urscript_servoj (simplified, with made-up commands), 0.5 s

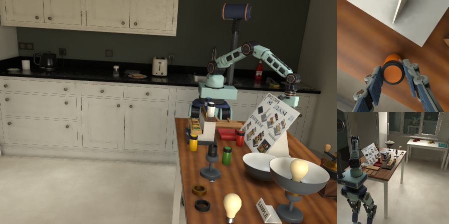R joints -29 55 10 65 -15 60 86, 570 348 79, 7 -5 -100, -68 -73 -1, 38. Torso joints 410. Base. Camera 2252 -394 624, -96 2 -29, 1 100 6
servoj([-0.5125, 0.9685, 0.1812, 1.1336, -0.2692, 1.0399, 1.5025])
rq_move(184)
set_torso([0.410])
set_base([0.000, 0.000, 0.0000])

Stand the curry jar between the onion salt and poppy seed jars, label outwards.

servoj([-0.5007, 0.8634, 0.1893, 1.1049, -0.2463, 1.1680, 1.4613])
rq_move(200)
set_base([0.000, 0.000, 0.0002])
